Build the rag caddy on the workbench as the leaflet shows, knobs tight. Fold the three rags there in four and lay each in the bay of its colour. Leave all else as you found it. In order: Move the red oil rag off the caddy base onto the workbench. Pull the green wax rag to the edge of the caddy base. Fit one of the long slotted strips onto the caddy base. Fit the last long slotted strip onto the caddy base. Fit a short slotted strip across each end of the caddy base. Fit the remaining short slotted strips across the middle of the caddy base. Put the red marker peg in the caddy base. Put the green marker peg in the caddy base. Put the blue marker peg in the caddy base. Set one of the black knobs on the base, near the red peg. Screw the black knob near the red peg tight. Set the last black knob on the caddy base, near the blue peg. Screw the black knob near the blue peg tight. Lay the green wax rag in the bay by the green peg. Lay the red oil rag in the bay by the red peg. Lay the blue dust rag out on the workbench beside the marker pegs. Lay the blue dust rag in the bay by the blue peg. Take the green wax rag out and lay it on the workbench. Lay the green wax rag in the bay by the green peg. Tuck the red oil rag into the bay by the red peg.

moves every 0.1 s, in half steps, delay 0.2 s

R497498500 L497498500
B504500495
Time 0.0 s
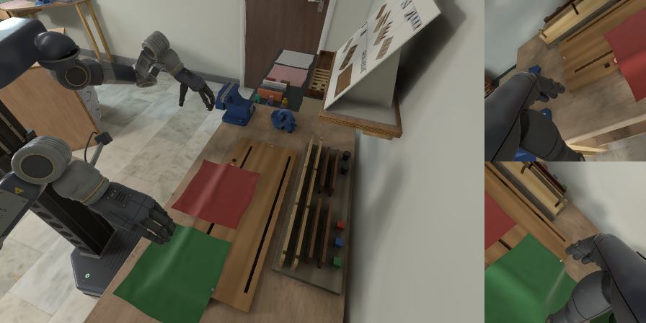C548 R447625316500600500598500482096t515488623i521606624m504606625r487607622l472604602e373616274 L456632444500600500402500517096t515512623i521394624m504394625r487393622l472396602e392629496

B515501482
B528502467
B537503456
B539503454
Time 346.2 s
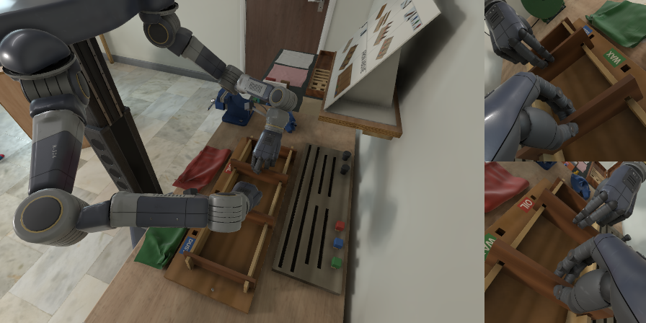C548 R501651343503600509535490593003t515538624i525556626m506556625r490543556l478542551e417596303 L516652382495600493539508592003t517462625i524444625m509444624r490457556l478458551e489619471

R499502501497498500500 L499500501501502499500
R497502503497496500500 L499500501
Ri497487495m501488494
L497500503
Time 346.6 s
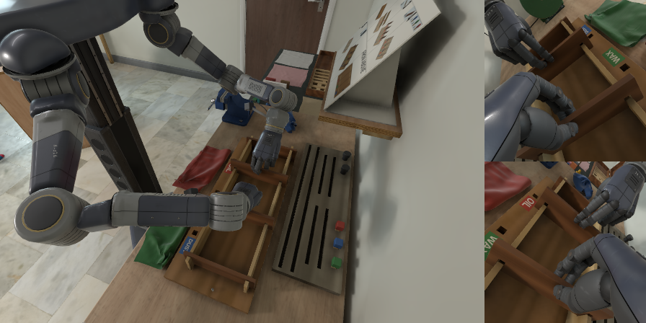C548 R501652343503600507533492594003t515538624i524556626m505556625r490543556l478542551e418596303 L516652382496600493539508592003t517462624i525443625m509444625r490457556l478458551e490619471

hold
Rm499486493
hold
hold
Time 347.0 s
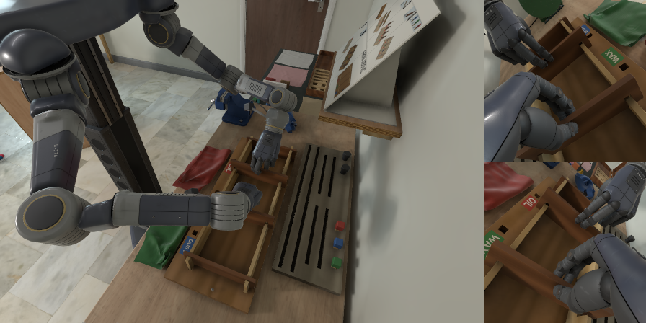C548 R501652343503600507532492594003t516537624i525556626m508556625r490543556l478542551e418596303 L516652383496600493539508592003t517462624i525443625m509444625r490457556l478458551e489619471

R499498501500502500500m496485492
R499498501500504500500
R497498503500504500500t503526488m499487493
R497500503500504500500m503491496
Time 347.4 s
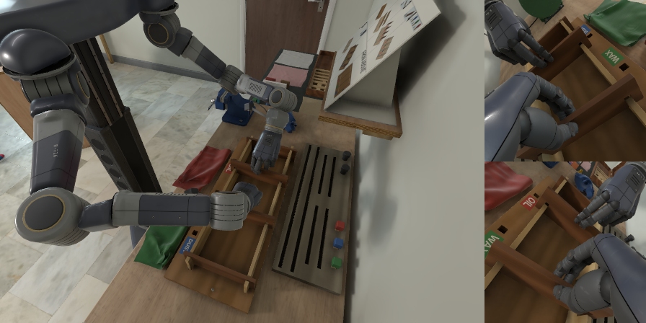C548 R501652343503600507534492594003t515537624i525555626m502555625r490543556l478542551e418596303 L516652383496600493539508592003t517462624i525443625m509444625r490457556l478458551e489619471

L499500501
R499502501500502500500m499488493 L499504501
R499506501 L499506501
R499508501 L497508503
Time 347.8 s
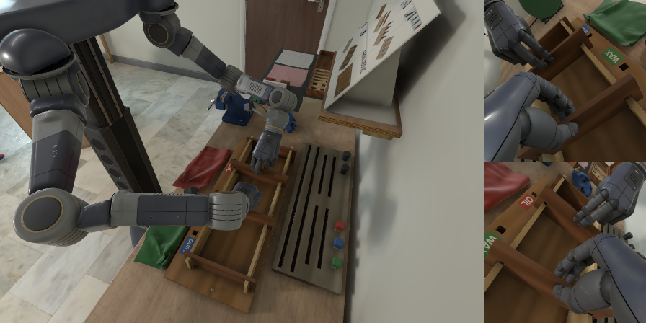C548 R501652343503600507536492593003t516538624i525556626m505556625r490543556l478542551e418596303 L516653382496600493539508592003t517462624i525443625m509444625r490457556l478458551e489620471

R497508503 L497508503
R497508503 L497508503
R499508501 L499508501
R499506501 L499508501
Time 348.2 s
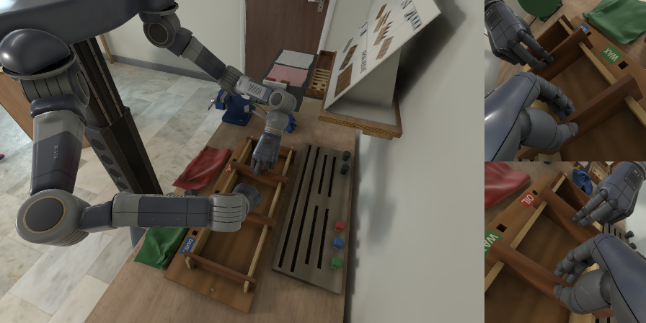C548 R501654343503600507536492593003t516538624i525556626m505556625r490543556l478542551e418597304 L515654383496600493539508592003t517462624i525443625m509444625r490457556l478458551e489620471

R499506501e504498501 L499506501
R499508501e504498501 L497506503
R499506501t502526489i496486494m501488494 L497508503
R497506503 L497508503
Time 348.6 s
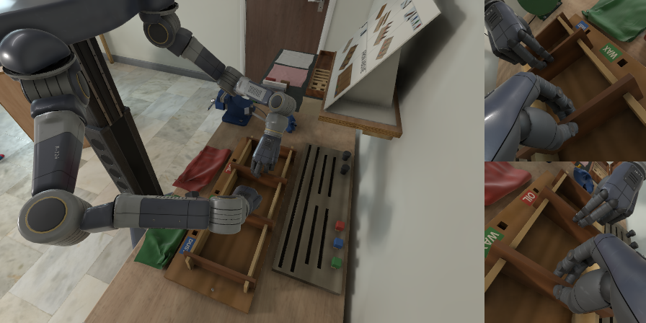C548 R501656343503600507536492593003t516538624i525556626m505556625r490543556l478542551e418598304 L515657382496600493539508592003t517462624i525443625m509444625r490457556l478458551e488621471

R497508503 L499508501
R497508503 L500508503
R497506503 L497506503
R499506501 L497506503
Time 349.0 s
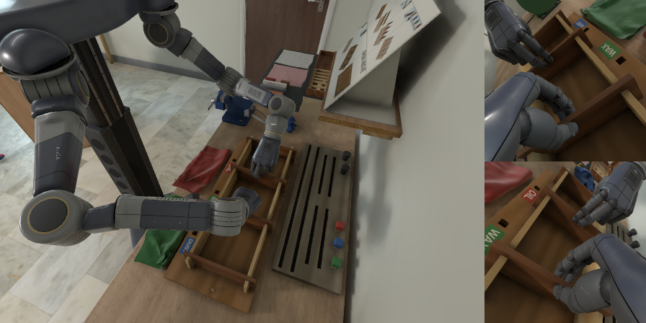C548 R501658343503600507536492593003t516537624i525555626m507556625r490543556l478542551e418599304 L516659382496600493539508592003t517462624i525443625m509444625r490457556l478458551e488622471

R499508501 L499508501
R497506503 L499506501
R497504503 L499504501
hold
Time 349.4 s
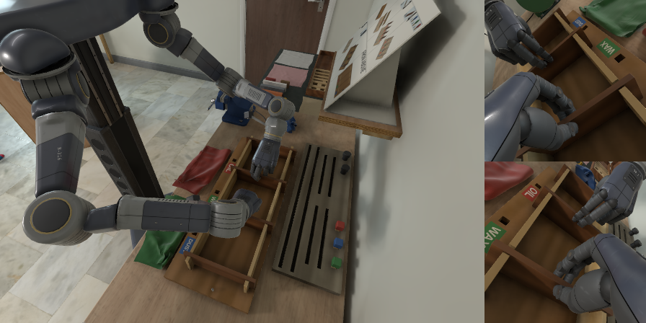C548 R501660343503600507536492593003t516537624i525555626m507556625r490543556l478542551e418600305 L515660382496600493539508592003t517462624i525443625m509444625r490457556l478458551e487622470

R499498501 L499498501
hold
hold
hold
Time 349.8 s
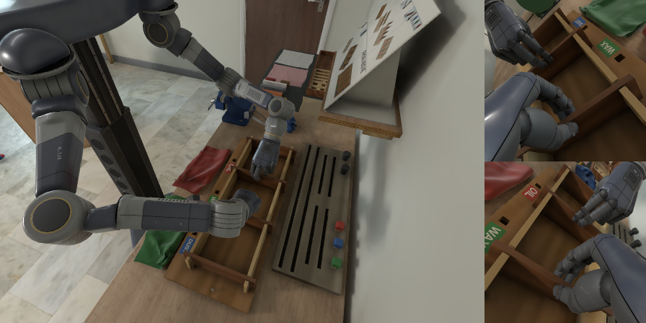C548 R501660343503600507536492593003t516537624i525555626m507556625r490543556l478542551e418600305 L516660382496600493539508592003t517462624i525443625m509444625r490457556l478458551e487622470

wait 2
R497502503 L497502503
R497504503 L497504503
R496506502 L497506503
R496508502 L497508503
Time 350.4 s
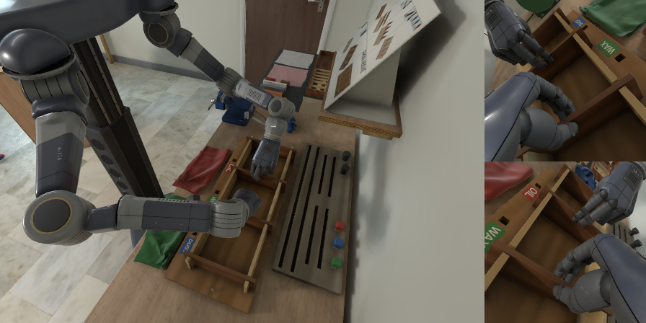C548 R501660343503600507536492593003t515537624i525555626m507556625r490543556l478542551e418600305 L516660382496600493539508592003t517462624i525443625m509444624r490457556l478458551e487622470

R499506501 L497506503
R499504501 L499504501
R497500503t503526488 L499500501
R496498502
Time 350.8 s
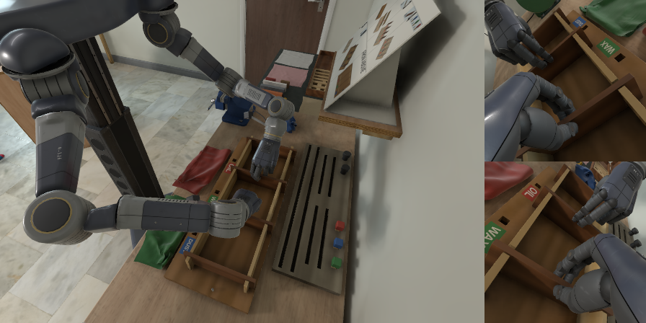C548 R501660343503600507536492593003t515537624i525555625m507556625r490543556l478542551e418600305 L516660382496600493539508592003t517462624i525443625m509444624r490457556l478458551e487622470

L497498503
hold
hold
Rt503520492i497489495m499491495 L497500503t500478491i498508497m497511495
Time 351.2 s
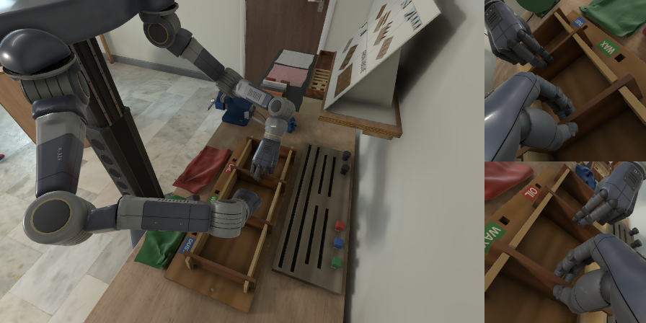C548 R501660343503600507536492593004t516537624i525555625m507556625r490543556l478542551e418600305 L515660383496600493539508592003t517462625i524443625m508444625r490457556l478458551e487622470

Rt501507498i499496499m499497499 Lt500492498i499503499m499504499
R497500503t500499500i500501500m500501500 Lt500501500i500499500m500499500
Rt500498500i500502500m500502500 Lt500502500i500498500m501498500
Rt500497500i500503500m500503500 Lt500503500i500497500m501497500
Rt500497500i500504500m500504500 Lt500503500i500496500m501496500
Rt500493500i499508500m500507500r500498504l500499504 L499498501t499507500i500493500m499493500r500502504l500502504
Rt500495500l500499503 Li500496500m498495500r500501503l500501503
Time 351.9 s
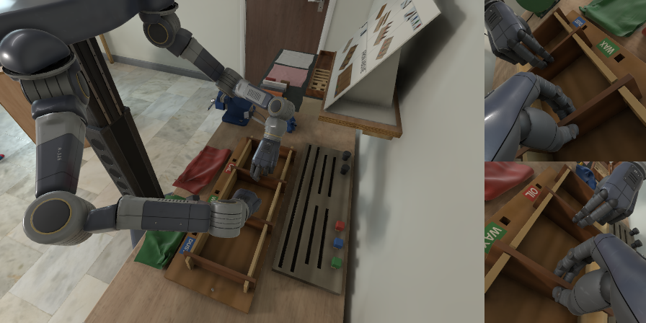C548 R501660343503600507536492593010t515534624i525559626m507559625r490543556l478542551e418600305 L515661383496600494539508592010t517465625i524440625m510441625r490457556l478458551e487622471

Ri499504500r500498507l501498505 Li499498500m498497500r500502506l501502505
Rr500500504l500500503 Lm498499500r500501504l500500503
R499498501r500500504l500500503 Lr500500504l500500503
Rl500500502 Lr500500502l500500502
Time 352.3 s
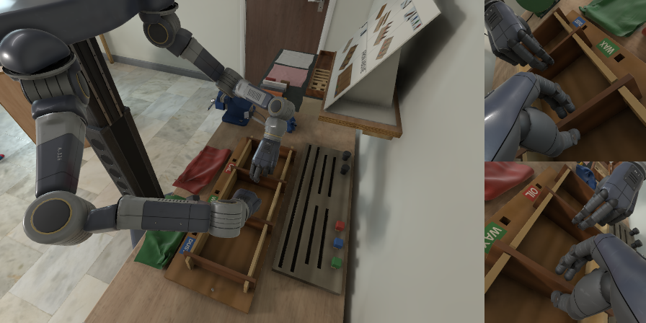C548 R501660343503600507536492593022t515529624i524565626m507565625r490541561l478540554e418600305 L515660383496600494539508592021t516471625i524435625m508435625r490458560l478460555e487622470

Rr500500502 Lr500500502
R499498501r500500502l500500501 Lr500500502l501500501
Rr500499501l500500501 Lr500500502l501500501
R499496501m499500500r500499501 L499496501r500501501
R499482501l501499501 L499482501l500501501
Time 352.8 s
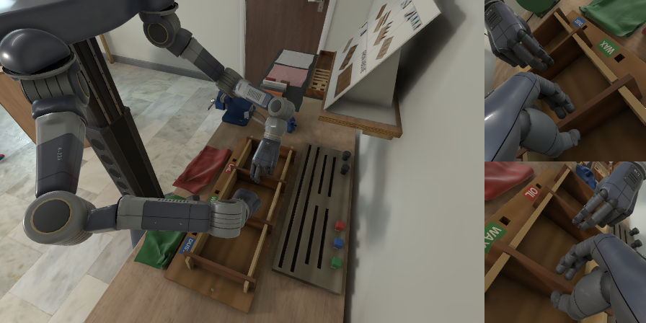C548 R501660343503600507536492593022t515528624i524566626m507565625r490541566l478540558e418600305 L515660383496600493539508592022t516472625i524435625m507435625r490459565l479460559e487622470

R497468500500502500500 L497466503
R495462490499512499500 L494458513500496500500
R496466480497522497500 L490458523500492500500
R497476473497528497500e472484486 L487468526500490500500
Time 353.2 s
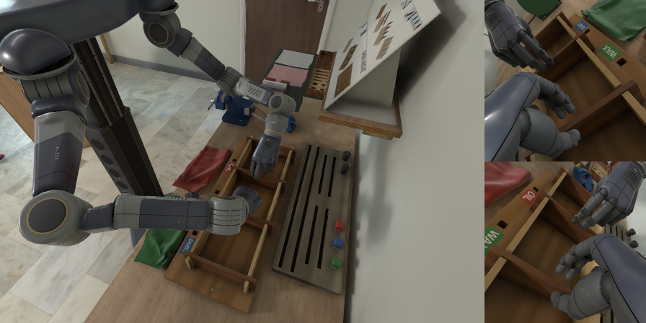C548 R501655342503600507539493592022t515528624i524566626m506565625r490540566l479539559e416598303 L515654383496600493538508592022t516472625i524435625m507435625r490460566l479461559e488621471

R496486472497530497500e471486488 L487480526500490500500
R496492472496530499500e471490490 L489486528500492500500
R496492472496530499500e473490492 L489484528500492500500
R496492472496530499500e473488492 L489484528501490501500
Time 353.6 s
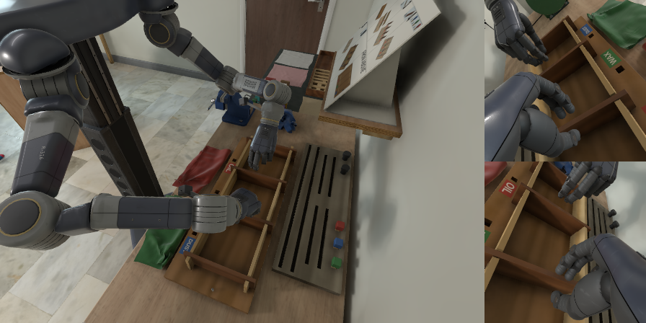C548 R500651337506600504556494583022t515528624i524566626m506565625r490540566l479539559e410596301 L513649388497600493532508594022t516472625i524435625m507435625r490460566l479461559e486623476

R496492472497528497500e474490493 L489484528503490500500
R496492472497528497500 L487484526501492499500
R496492472496530499500 L487486526500492500500
R496492472494530498500 L489486528500490500500
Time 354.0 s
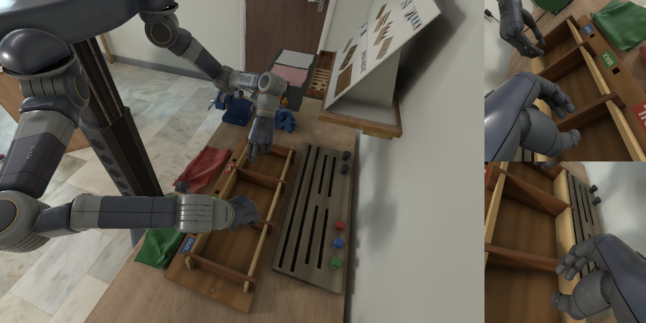C548 R500649329507600499575495566022t515528624i524566626m506565625r490540566l479539559e402593299 L511646394498600494525507597022t516472625i524435625m507435625r490460566l479461559e483625481

R496492472494530498500 L489484528500490500500
R496492472496530499500 L489484528500492500500
R497492473496530499500e491478495 L489484528503492500500
R497490473496530499500e490472494 L489484528503490500500
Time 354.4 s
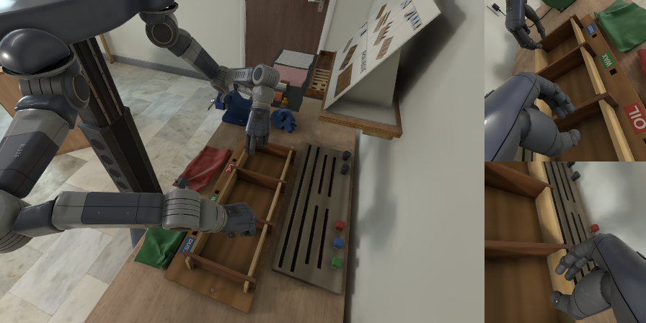C548 R499648322508600494588496547022t515528624i524566626m506565625r490540566l479539559e397589298 L509642400498600493518507598022t516472625i524435625m507435625r490460566l479461559e479628485

R496490472497528497500e491474495 L489484525500490500500
R496492472496528496500e494484498 L489486528500490500500
R496492472494530498500e499488499 L489484528500492500500
R496492472496530499500e499490499 L489484528500492500500e493500517
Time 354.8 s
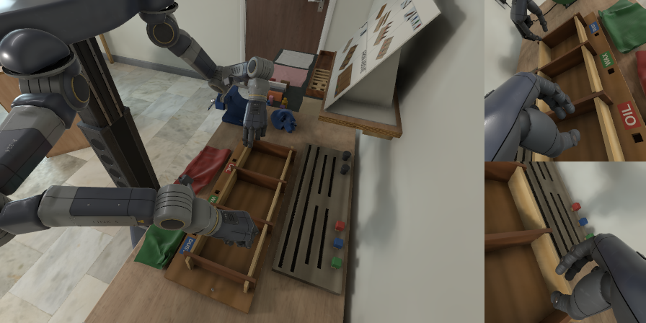C548 R499646315507599489596496527022t515528624i524566626m506565625r490540566l479539559e395584297 L507639406499600494510506599022t516472625i524435625m507435625r490460566l479461559e476629488

R497492473496530499500e499494499 L489484528501490499500
R497492473496530499500e503498500 L489484528501490499500
R497492473496530499500 L489486525500492500500
R497492479497524497500 L491488522501494501500
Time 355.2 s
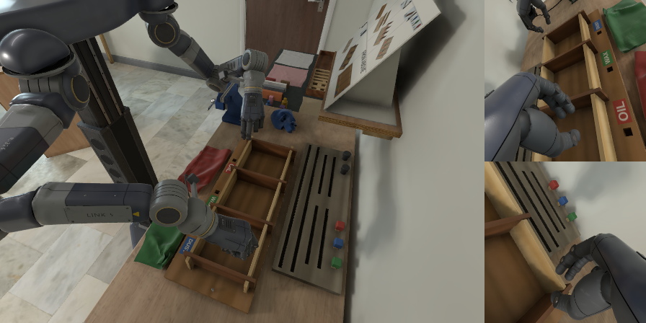C548 R498645308505599485600495504022t515528624i524566626m506565625r490540566l479539559e394582296 L504636411500600494503506600022t516472625i524435625m507435625r490460566l479461559e473630492

R498494487497516497500 L494492516501494501500
R498498493 L496496507
L497498503
R499498501
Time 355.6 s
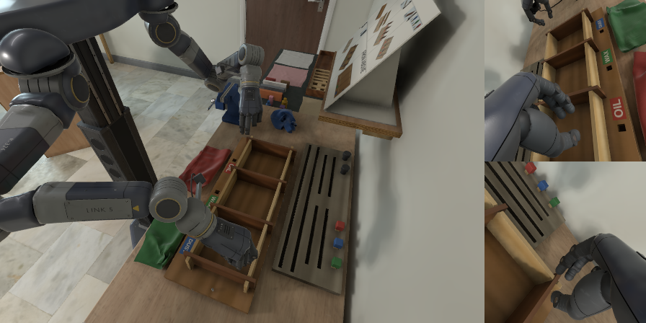C548 R498644305504598482599494491022t515528624i524566626m506565625r490540566l479539559e394584297 L503634414500600495499505600022t516472625i524435625m507435625r490460566l479461559e471631493

hold
B500500501
B500500509
B500500523
B499501539
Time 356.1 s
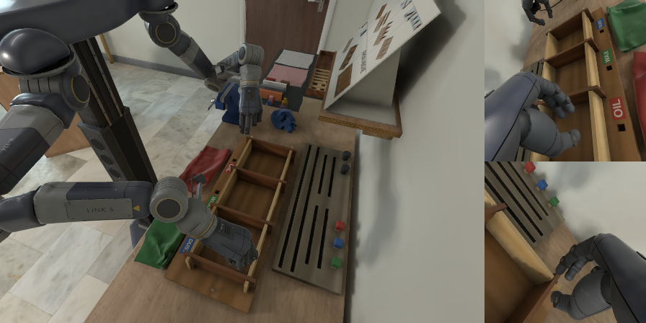C548 R499644306505598482600494493022t515528624i524566626m506565625r490540566l479539559e395584297 L503634415500600495498505600022t516472625i524435625m507435625r490460566l479461559e471631494

B499501553
B499501562
B499501567
B499501568
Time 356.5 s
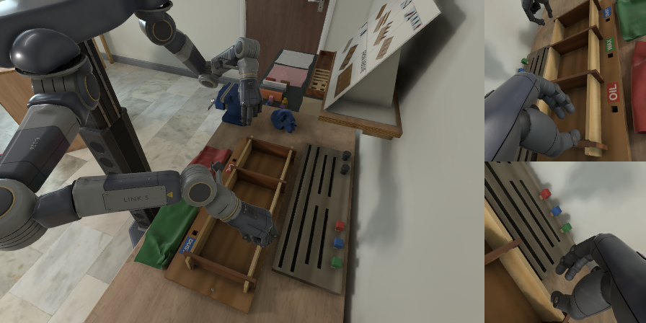C548 R516644323507598483600494508022t515528624i524566626m506565625r490540566l479539559e415584298 L504634432501600495483505598022t516472625i524435625m507435625r490460566l479461559e460631505

B499501564
B499501555
B499500543
B500500528
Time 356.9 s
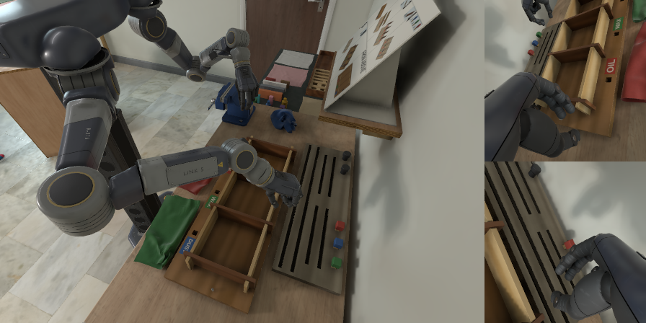C548 R533644349510598485596494527022t515528624i524566626m506565625r490540566l479539559e438583305 L500634454501600495465505593022t516472625i524435625m507435625r490460566l479461559e443631517

hold
hold
hold
hold
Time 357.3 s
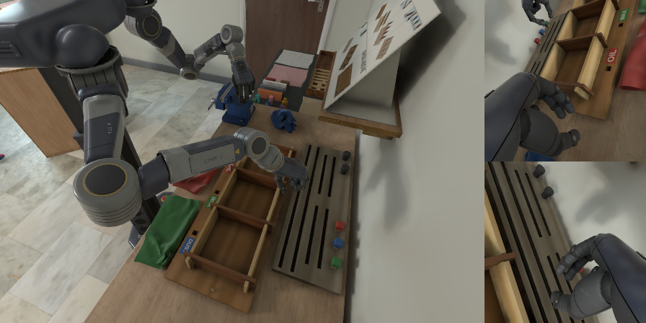C548 R537644356511598485595494531022t515528624i524566626m506565625r490540566l479539559e445583308 L499634459502600495460505592022t516472625i524435625m507435625r490460566l479461559e439631519

hold
hold
Rt500499500i500502500m500499500
Rt500490502i499512502m500493496
Rt500476502i496526502m499479476
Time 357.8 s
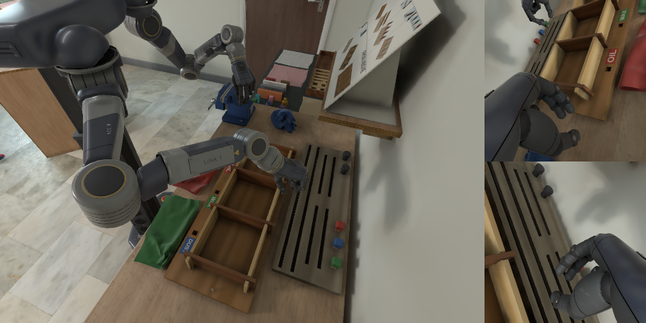C548 R537644356511598485595494531022t515528624i524566626m506565625r490540566l479539559e444584308 L499634459502600495460505592022t516472625i524435625m507435625r490460566l479461559e439631519

Rt500468500i493532499m500479459
Rt500471497i493526496m500489463
Ri495513496m501500477
Rt500492498m501501490
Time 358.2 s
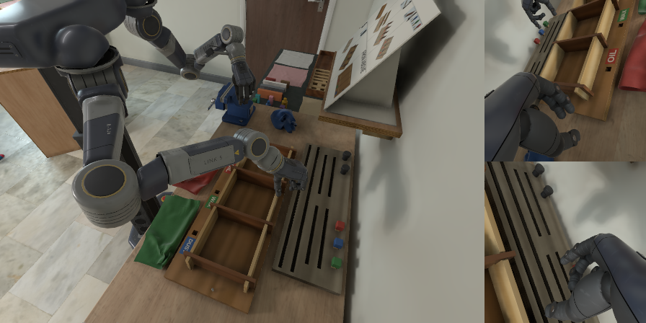C548 R537644356511598485595494531055t515500626i519597627m505542590r490540566l479539559e444584308 L499634459502600495460505592022t516472625i524435625m507435625r490460566l479461559e439631519

Rm501500495
Rm500500498
Rt500502501i500498501
R501500499500502500500t500501500i500499500
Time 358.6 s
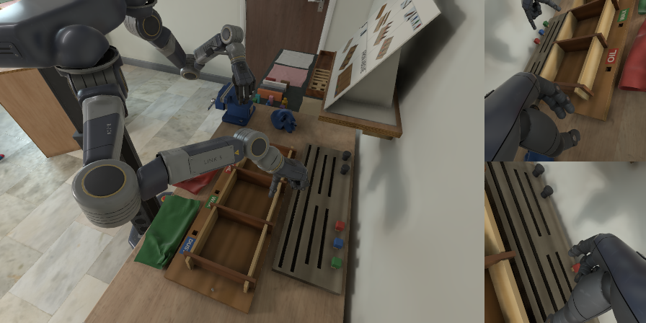C548 R537644356511598485595494531071t515488623i515605624m506543574r490540566l479539559e444584308 L499634459502600495460505592022t516472625i524435625m507435625r490460566l479461559e439631519

R508500497497508500500i500496501
R515502495496514499500t500504501i500495501
R521504495496516499500t500503501i500498501
R524506492494518500500t500504501i500496501
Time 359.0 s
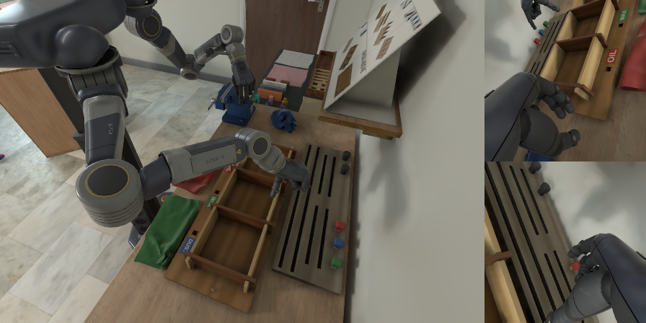C548 R539644355510598483596494526068t515490623i515601625m506544574r490540566l479539559e447584309 L499634459502600495460505592022t516472625i524435625m507435625r490460566l479461559e439631519

R525506490494520500500t500509502i500490502m500500498r500501498l500500499
R525504490494520500500t500504500i500496500m501500500r499500500l500500501
R524504492494520500500i500499499m500500501l500500501
R525504493494520500500i500500499m500500501r500500501
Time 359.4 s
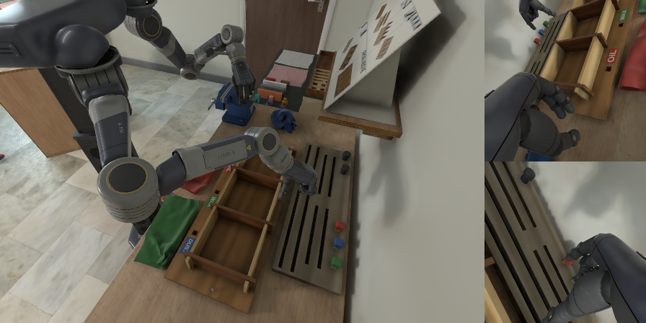C548 R545646352507597478599496512056t515498626i515593627m506544573r490540565l479539559e453586312 L499634459502600495460505592022t516472625i524435625m507435625r490460566l479461559e439631519

R526504491494520500500t500501499i500497499e534500522
R525504490494520500500t500505500i500496500e537496525
R525504490493520499500t500505500i500496500
R524506492493520499500t500505500i500495500
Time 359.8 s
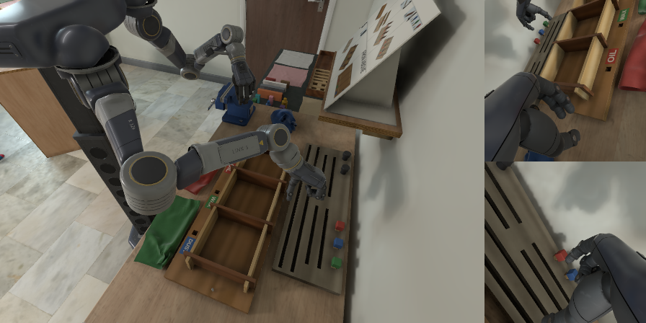C548 R551647350502596474600497497053t515499624i515591625m506544574r490540566l479539560e460586317 L499634459502600495460505592022t516472625i524435625m507435625r490460566l479461559e439631519

R524506492496520499500t500505500
R525504490496520499500t500505500i500495500
R525504490494518500500t500505500i500496500
R526506491494518500500t500505500i500495500
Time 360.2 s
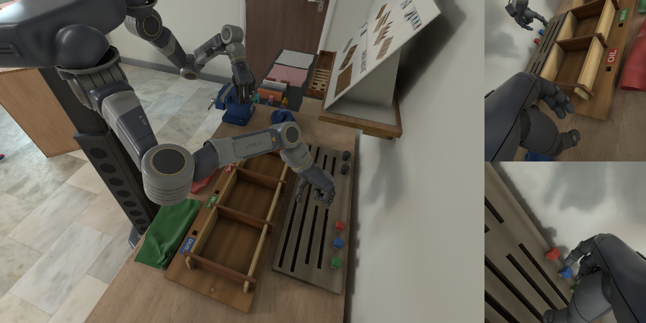C548 R556649348499596470599496483045t515505624i515586625m506544574r490540566l479539560e465587321 L499634459502600495460505592022t516472625i524435625m507435625r490460566l479461559e439631519

R528508490494518500500t500504500i500496500
R533512487496516499500t500504500i500495500
R540516485496512499500t500505500i500495500
R549522482497506500500i500495500e536504550
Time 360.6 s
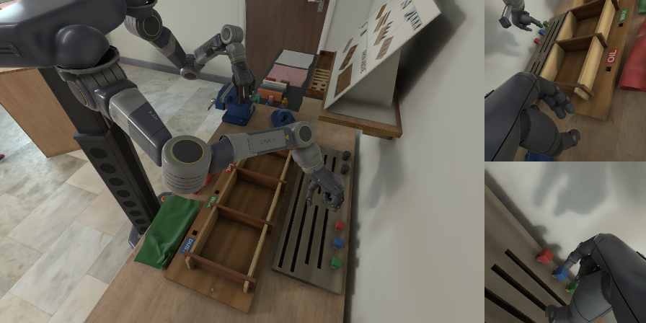C548 R562651345494594467595496470037t515510624i515580625m506544574r490540566l479539560e472588328 L499634459502600495460505592022t516472625i524435625m507435625r490460566l479461559e439631519

R557528478499502499500t500504500i500496500e536508559
R553526480t500504500i500497500e530512559
R536520487t500504500
R519510490t500504500
